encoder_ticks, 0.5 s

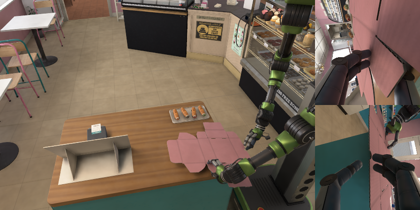R joints -53 -28 75 -22 -11 41, 288 -25 -5, 78 58 -23, 28 1 96, 20, tips 0 -19 145, 12 18 146, -12 18 147. L joints 7 20 41 -144 57 68, 570 94 44, 16 -92 -35, 12 37 -92, 0, tips 0 16 144, 12 -1 145, -12 -1 145. Torso joints 781. Base. Camera 943 877 1123, -9 -78 -62, -99 15 -4
1448,1731,2905,1800,1921,2520,20,0,-19,145,12,18,146,-12,18,147,2126,2278,2516,406,2701,2822,0,0,16,144,12,-1,145,-12,-1,145,781,0,0,2048

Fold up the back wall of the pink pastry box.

1529,1695,3025,2153,1803,2141,20,0,-19,145,12,17,147,-12,18,146,2126,2277,2517,406,2700,2823,0,0,10,142,12,4,143,-12,2,144,781,0,0,2048
